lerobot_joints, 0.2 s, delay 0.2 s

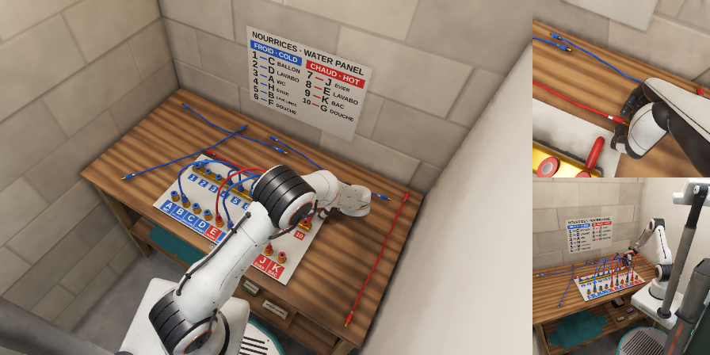R joints 38 44 96 -118 -34 132, 618 -275 6, -8 37 -93, 93 -30 -20, 10, tips 24 44 154, 25 89 157, 9 62 105, -14 57 94, -30 56 84. Torso joints 587. Base. Camera -89 -226 1124, 58 14 -80, 24 -97 0
{"j1.pos": 37.9, "j2.pos": 44.4, "j3.pos": 96.4, "j4.pos": -118.3, "j5.pos": -33.9, "j6.pos": 131.8, "grip.pos": 7, "thumb_x.pos": 24.1, "thumb_y.pos": 44.4, "thumb_z.pos": 154.4, "index_x.pos": 24.9, "index_y.pos": 88.8, "index_z.pos": 156.6, "middle_x.pos": 9.2, "middle_y.pos": 61.9, "middle_z.pos": 105.1, "ring_x.pos": -13.8, "ring_y.pos": 57.4, "ring_z.pos": 93.5, "little_x.pos": -30.2, "little_y.pos": 55.7, "little_z.pos": 84.2, "t1.pos": 587.0, "forward.pos": 0.0, "left.pos": 0.0, "turn_left.pos": 0.0}

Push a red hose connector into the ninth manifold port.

{"j1.pos": 37.9, "j2.pos": 44.5, "j3.pos": 96.3, "j4.pos": -118.3, "j5.pos": -34.0, "j6.pos": 131.8, "grip.pos": 1, "thumb_x.pos": 24.1, "thumb_y.pos": 49.4, "thumb_z.pos": 154.4, "index_x.pos": 25.5, "index_y.pos": 82.6, "index_z.pos": 156.7, "middle_x.pos": 9.1, "middle_y.pos": 62.1, "middle_z.pos": 105.4, "ring_x.pos": -13.9, "ring_y.pos": 57.4, "ring_z.pos": 93.0, "little_x.pos": -29.9, "little_y.pos": 56.0, "little_z.pos": 84.0, "t1.pos": 587.0, "forward.pos": 0.1, "left.pos": 0.0, "turn_left.pos": 0.0}
